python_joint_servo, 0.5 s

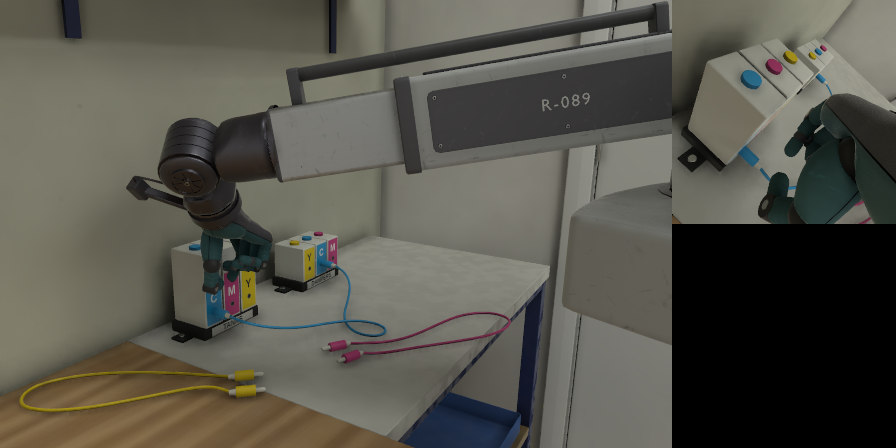R joints -47 80 113 -37 -87 110, 538 349 89, 7 5 -100, 53 -85 0, 4, tips 18 30 104, 18 65 105, 7 33 76, -8 29 70, -17 31 62. Torso joints 689. Base. Camera -176 693 378, 78 -58 -24, -60 -80 0
arm.servo_j([-0.812, 1.399, 0.113, -0.644, -1.514, 1.925])
arm.gripper.move(0.004)
arm.move_thumb(0.018, 0.030, 0.104)
arm.move_index(0.018, 0.065, 0.105)
arm.move_middle(0.007, 0.033, 0.076)
arm.move_ring(-0.008, 0.029, 0.070)
arm.move_little(-0.017, 0.031, 0.062)
torso.move(0.689)
base.move(0.000, 0.000, 0.000)

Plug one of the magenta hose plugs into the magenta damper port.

arm.servo_j([-0.853, 1.427, 0.057, -0.647, -1.301, 1.533])
arm.gripper.move(0.008)
arm.move_thumb(0.017, 0.028, 0.104)
arm.move_index(0.017, 0.067, 0.105)
arm.move_middle(0.006, 0.036, 0.086)
arm.move_ring(-0.009, 0.031, 0.077)
arm.move_little(-0.018, 0.032, 0.067)
